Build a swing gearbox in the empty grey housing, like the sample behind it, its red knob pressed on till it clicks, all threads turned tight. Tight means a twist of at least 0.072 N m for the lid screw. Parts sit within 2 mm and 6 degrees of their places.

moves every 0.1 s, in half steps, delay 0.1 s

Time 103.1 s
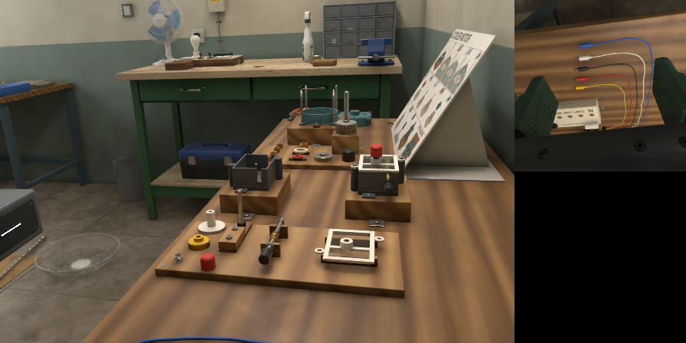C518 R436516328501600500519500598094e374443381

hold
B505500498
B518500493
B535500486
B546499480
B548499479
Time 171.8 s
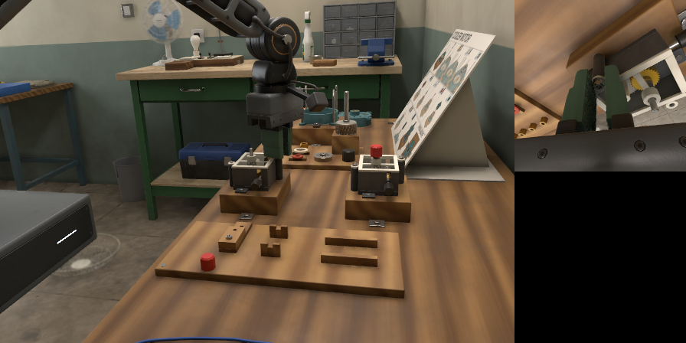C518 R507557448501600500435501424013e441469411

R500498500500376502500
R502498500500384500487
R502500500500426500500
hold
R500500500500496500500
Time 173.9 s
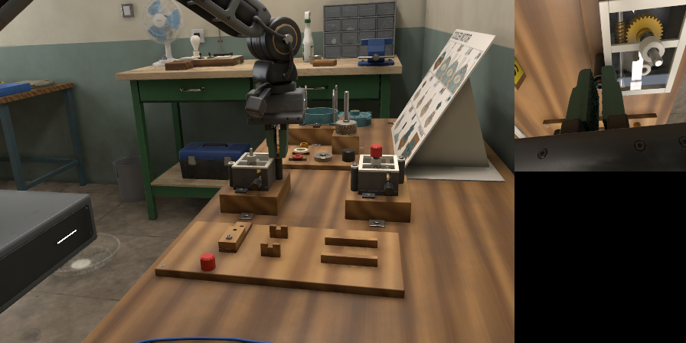C518 R508557448501600500404501529008e441469411

R498500502502624500500
R498500502502624500500
R500500502500624500500
R500500502500624500500
R500500502500624498500
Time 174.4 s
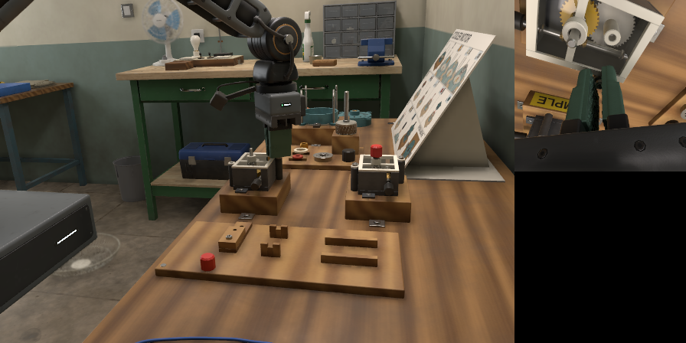C518 R508557448501600500484500599008e441470411

R500500502502624498500
R500498502502624498500
R500498502502624500500
R500498502502624500500
R500498502502624498500
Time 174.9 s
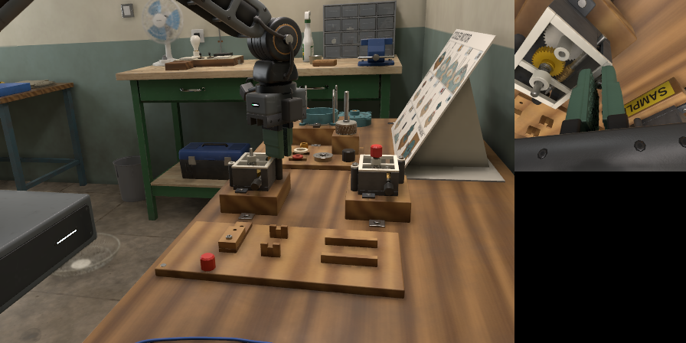C518 R508557448501600500582500557008e441469411

R500498500500624498500
R500498500500624500500
R500498500502624500500
R500498500500616498510
R500498500500574498505
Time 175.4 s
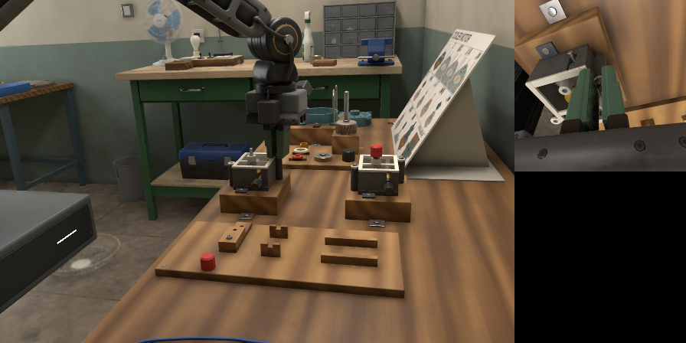C518 R507557448500600500587500451008e441469411

R500498500500528500500
hold
R500500500500500500500
hold
R500500500500492500500
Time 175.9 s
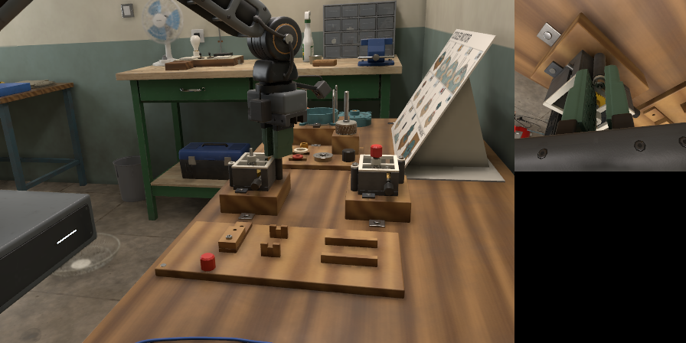C518 R508557448501600500566499425013e441469411

R500500500500450500500
R500500500500404500500
R500500500500380500500
R502500500500376500500
R502500500500376500500
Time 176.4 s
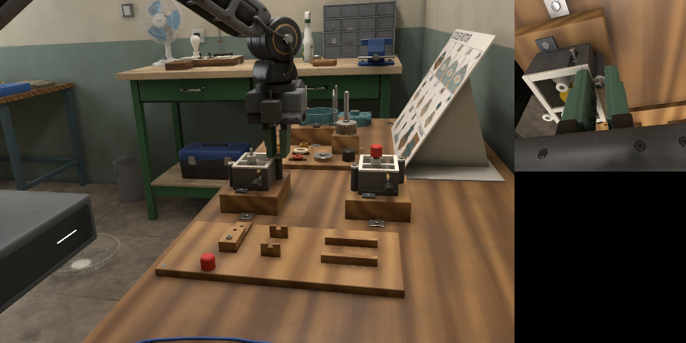C518 R508557448501600500599499484013e441469411

R500500502500376502500
R498500502498376502500
R500500502500376500500
R500500500500376500500
R500498500500376500500
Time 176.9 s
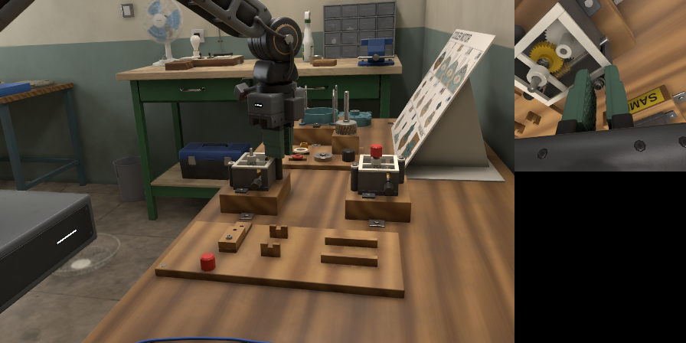C518 R508557448501600500557499582013e441470412

R498500500500376500500
R498500500500376500500
R498500500498376500500
R498500500498376500500
R498500500500376502500
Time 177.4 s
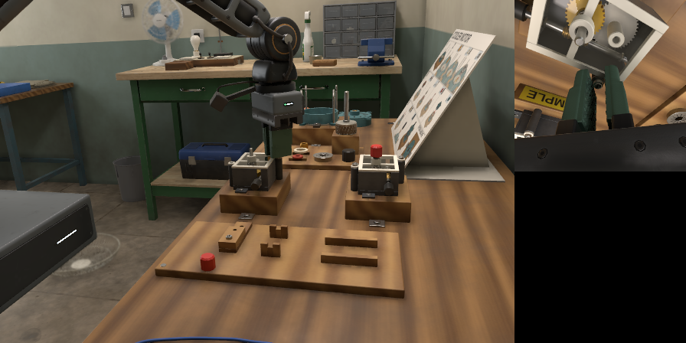C518 R507557448501600500451501587013e441469412

R500500498500376502500
R500500498500376500500
R500500498500376500500
R500500498500376500500
R500500498500376500500
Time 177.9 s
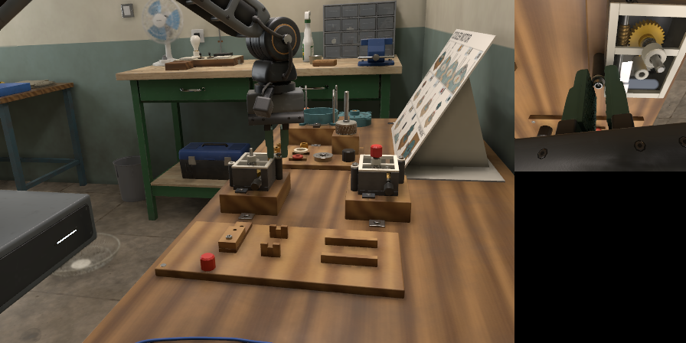C518 R507557448501600500400501493013e441469411

R500500498500378500500
R500498500498376500500
R500500500498376500500
R500500500500376500500
R502500498500376502500
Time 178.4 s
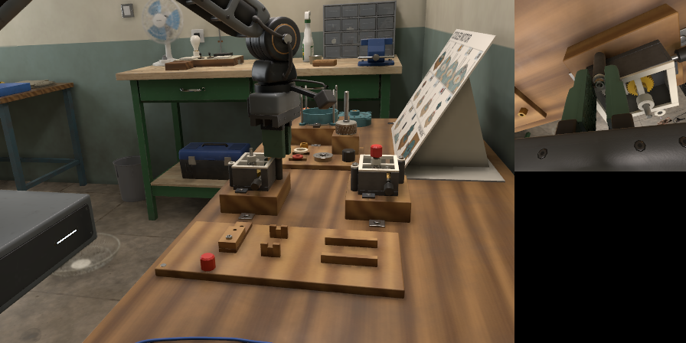C518 R507557448501600500463500407013e441469411

R502500498500384500487
R502500500500426500500
R500500500500470500500
hold
hold
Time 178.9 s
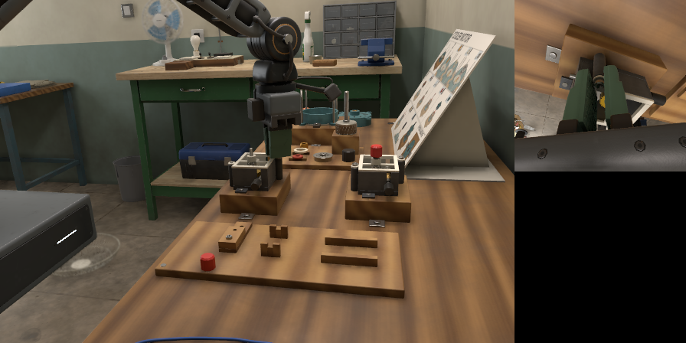C518 R507557448501600500529500404009e441469411

hold
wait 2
R500500500500550500500
R498500500500600500500
R498500500500624500500
R498500500500624500500
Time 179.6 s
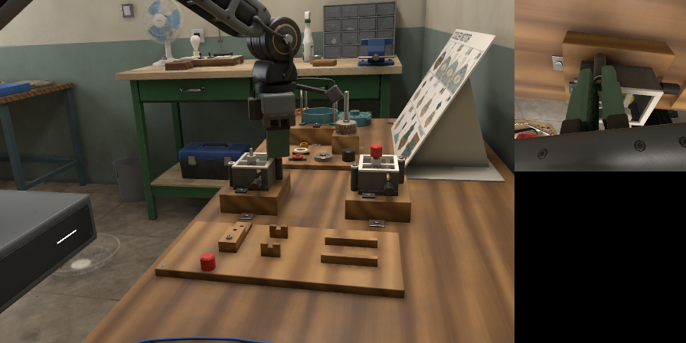C518 R507557448501600500495500400008e441469411

R498500500500624500500
R498500500500624500500
R498500500500624500500
R496500501500624500500
R496500503500624500500
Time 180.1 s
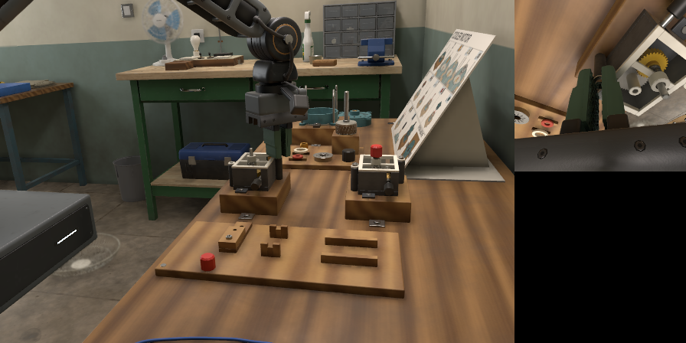C518 R507557448501600500407501462008e441469411

R496500503500624500500
R498500502500624500500
R498500502500624500500
R498500502502624500500
R498500502502624500500
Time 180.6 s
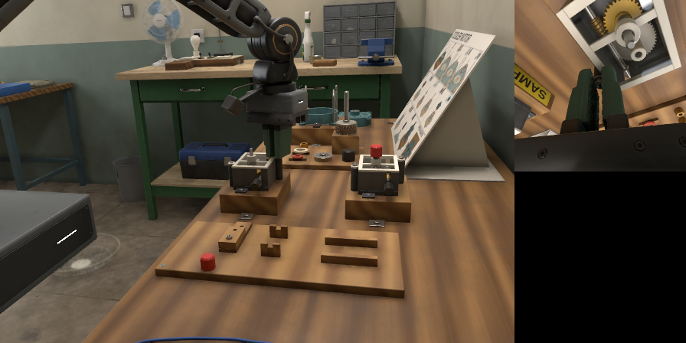C518 R508557448501600500426501567008e441469412

R498500502500624500500
R501500504500624500500
R501500504500624500500
R501500504502624498500
R500500502502624498500
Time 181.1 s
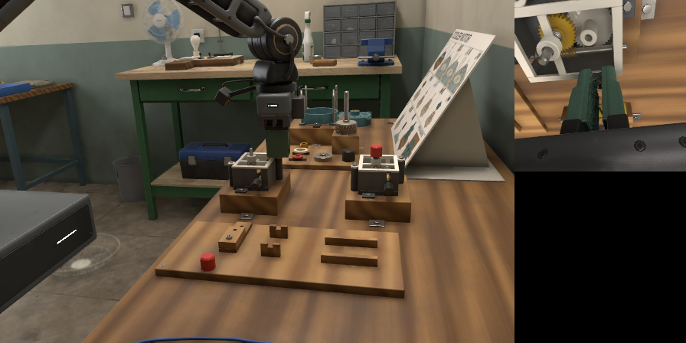C518 R508557448500600500529500596008e441470412

R500500502502622498500
R500500502502624500500
R500500502502624500500
R500500502500624498500
R500500502500624498500
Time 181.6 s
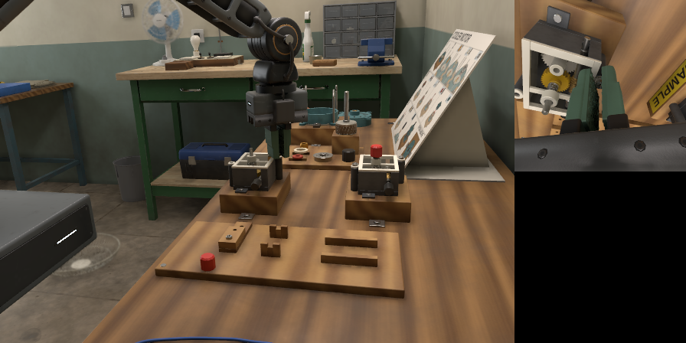C518 R508557448501600500599499516008e441469411

R500500500502624498500
R500500500502616498510
R500500500500574500505
R500500500500528500500
hold
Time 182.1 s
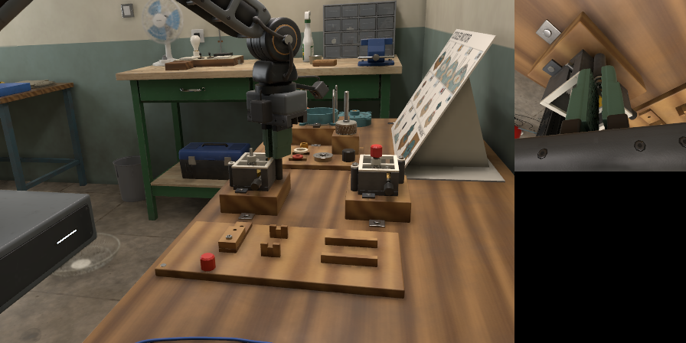C518 R507557448501600500570499429008e441469411

R500500500500492500500
R500500500500450500500
R502500500500404500500
R502498502500380500500
R500500502500376502500
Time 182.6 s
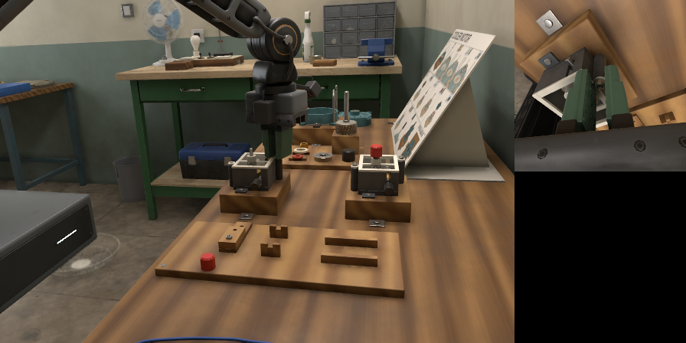C518 R508557448501600500588499452013e441469411

R500500502500376502500
R500500500500376500500
R500498500500378500500
R498498500500376500500
R498500502500376500500
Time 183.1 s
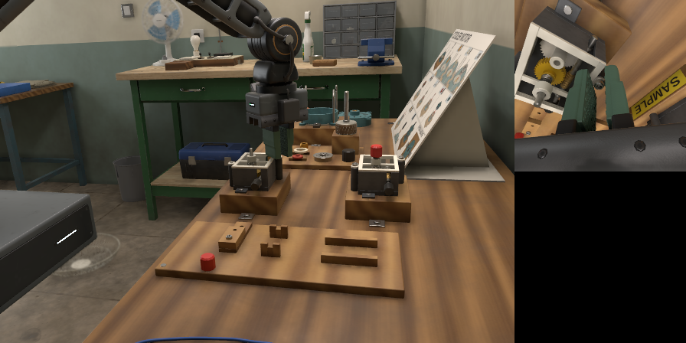C518 R508557448501600500582499558013e441469411

R498500500500376500500
R500500500498376500500
R500500500498376500500
R498500500500376502500
R498500500500376502500
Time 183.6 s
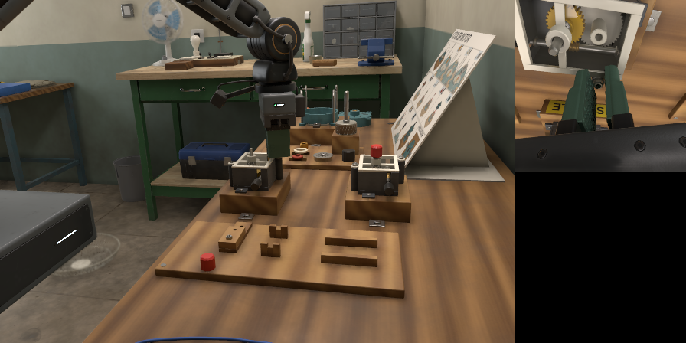C518 R508557448501600500483500598013e441469412

R500500500500376500500
R500500500500376500500
R498500498500376500500
R500500498500376500500
R500500498500376500500
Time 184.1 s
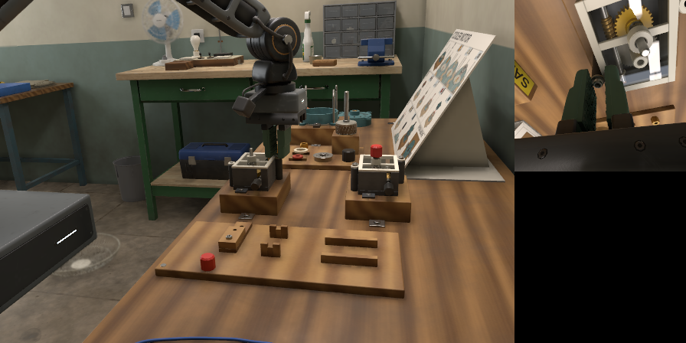C518 R507557448501600500407501537013e441469411

R500500498498378500500
R500500498498378500500
R500500500500376500500
R502500498500374502500
R502500498500376500500
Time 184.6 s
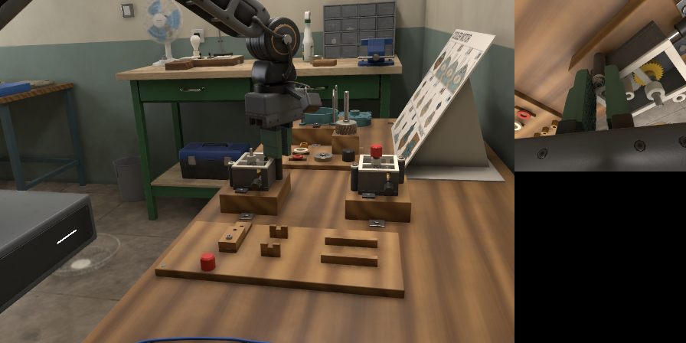C518 R507557448501600500434501425013e441469411

R502500500500376500500
R500500500500384500487
R500500500500426500500
R500500500500472500500
hold
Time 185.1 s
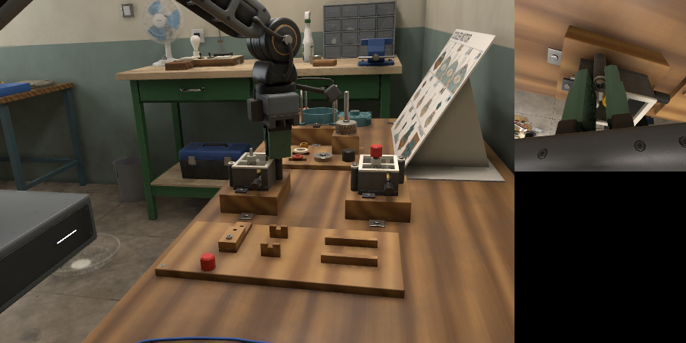C518 R507557448501600500527500404013e441469411

hold
hold
hold
hold
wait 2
R500500500500550500500
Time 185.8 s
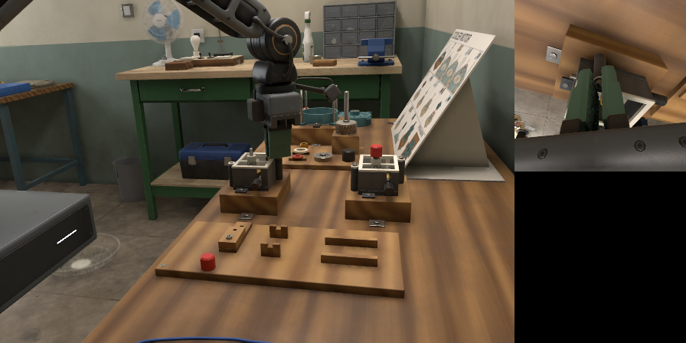C518 R507557448501600500528500404008e441469411

R498500500500600500500
R498500500500622500500
R498500500500622500500
R498500500500624500500
R498500500500624500500
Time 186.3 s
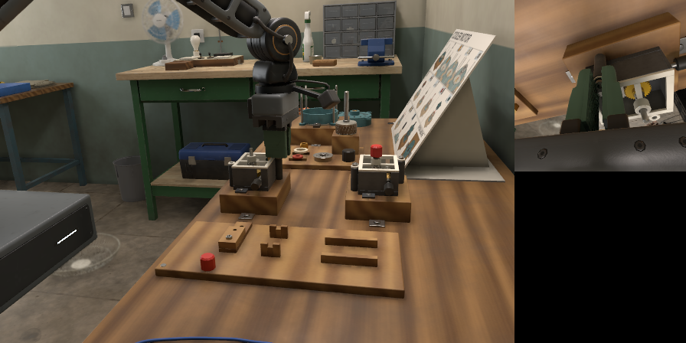C518 R507557448501600500452501412008e441469411

R498500500500624500500
R498500500500624500500
R498500500500624500500
R498500502500624500500
R498500502500624500500
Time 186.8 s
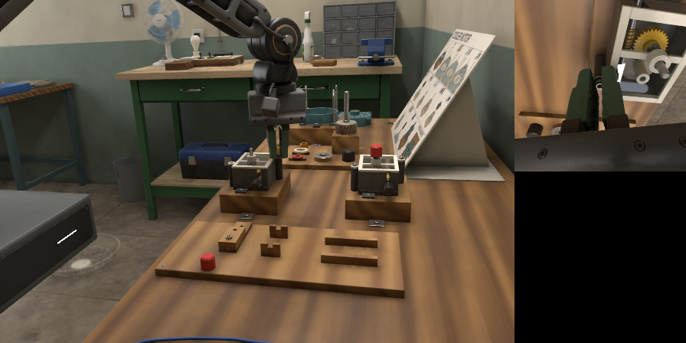C518 R508557448501600500400501506008e441469411

R498500502500624500500
R498500502502624498500
R498500502502624498500
R498498502500624500500
R500498502500624500500
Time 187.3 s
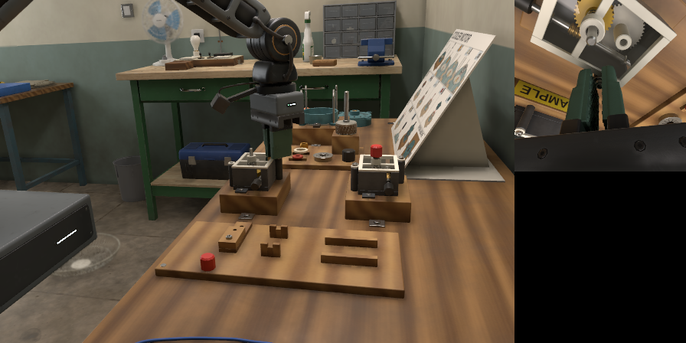C518 R508557448502600500462501592008e441469411

R500498502502624500500
R500498502502624500500
R500498502500624498500
R500498502500624498500
R500498502500624498500
